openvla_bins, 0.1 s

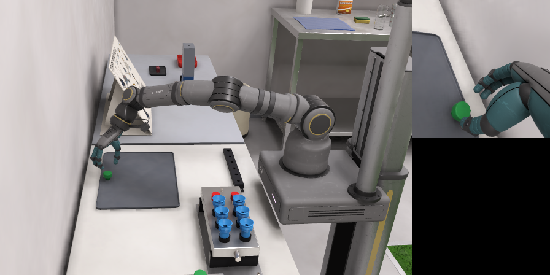R -302 79 1479, -5 90 44, -80 24 -56, 38, tips 13 14 104, 20 64 105, 5 64 105. Base. Camera 812, 5 -89 -45

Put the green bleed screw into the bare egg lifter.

128 128 128 128 129 129 120 128 128 128 128 128 128 128 128 128 128 128 128
